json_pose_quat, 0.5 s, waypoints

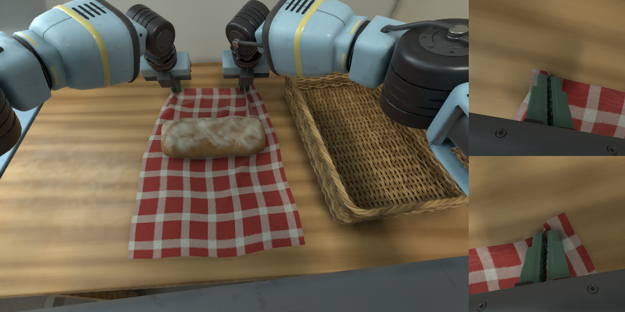R 723 -93 16, 35 -4 -94, -8 -100 1, 4. L 737 96 16, 36 -3 -93, -7 -100 1, 2. Base. Camera 203 -8 440, 56 -6 -83, -11 -99 0
{"right": {"position": [0.723, -0.093, 0.016], "rotation": [0.011, 0.983, -0.041, 0.178], "gripper": 0.004}, "left": {"position": [0.737, 0.096, 0.016], "rotation": [0.009, 0.982, -0.036, 0.185], "gripper": 0.002}, "base": [0.000, 0.000, 0.000]}

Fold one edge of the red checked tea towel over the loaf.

{"right": {"position": [0.724, -0.087, 0.013], "gripper": 0.006}, "left": {"position": [0.736, 0.091, 0.013], "rotation": [0.011, 0.982, -0.035, 0.183], "gripper": 0.005}}
